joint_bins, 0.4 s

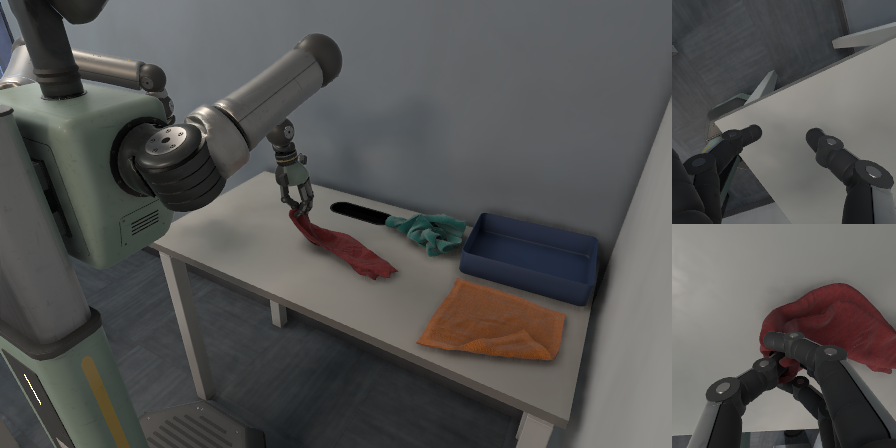R joints 111 10 -127 95 -65 12 -114, 546 -103 105, 7 -17 -98, 25 -95 18, 0, tips 0 -3 143, 23 -8 142, 0 13 150, -23 -5 143. L joints 114 56 -121 118 -75 6 -61, 457 303 134, 0 0 -100, 86 -51 0, 42, tips 0 31 145, 23 -103 129, 0 -29 147, -23 -103 129. Torso joints 679. Base. Camera -343 -773 726, 73 45 -52, 52 -85 -1

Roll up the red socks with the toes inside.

113 121 130 126 142 126 114 0 128 128 128 128 128 128 128 128 128 128 128 128 128 128 128 128 128 128 128 85 128 128 128 128 128 128 128 128 128 128 128 128 128 128 128 128
